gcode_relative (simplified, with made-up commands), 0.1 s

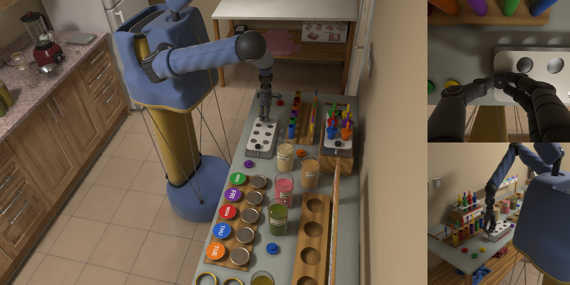R 506 80 85, -1 0 -100, 19 -98 0, 19, tips 0 -21 176, 15 20 178, -15 20 177. Base. Camera 1188 -1379 1397, -44 59 -68, 86 50 -11

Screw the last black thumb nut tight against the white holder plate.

G91 G1 X0.9 Y0.0 Z-0.4 A-0.2 B0.1 C-10.5 S4.1
